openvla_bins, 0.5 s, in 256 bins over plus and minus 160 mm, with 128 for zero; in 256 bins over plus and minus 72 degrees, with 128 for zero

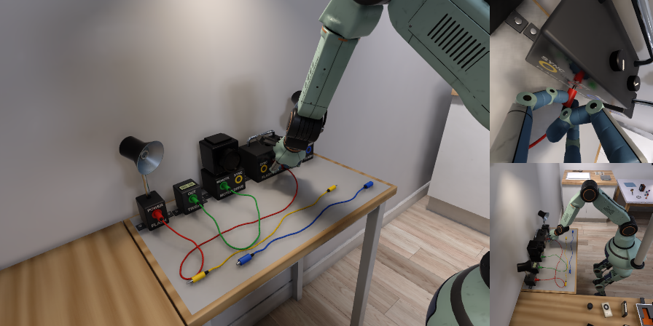R 119 5 950, -10 39 92, 73 -60 33, 15, tips 0 -14 139, -18 -11 96, -9 9 147. Base. Camera 494, -6 -89 -46

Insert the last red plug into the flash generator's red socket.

127 127 129 129 127 129 0 128 128 128 128 128 128 128 128 128 128 128 128
